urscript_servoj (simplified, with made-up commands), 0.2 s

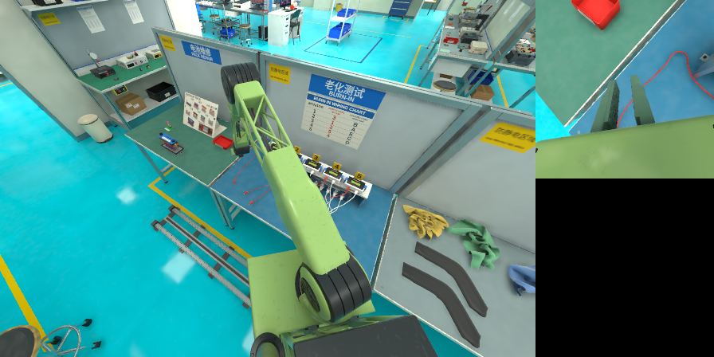R joints -14 66 100 5 -27 -2, 994 229 171, 64 12 -76, 19 -98 0, 21. Torso joints 973. Base. Head -10 52. Camera 14 182 1088, 61 -11 -79, -17 -99 0
servoj([-0.2509, 1.1547, 1.7447, 0.0894, -0.4647, -0.0337])
rq_move(204)
set_torso([0.973])
set_base([0.000, 0.000, 0.0000])
set_head([-0.1732, 0.9072])

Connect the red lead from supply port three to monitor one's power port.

servoj([-0.2312, 1.1566, 1.7927, -0.1787, -0.5239, 0.0447])
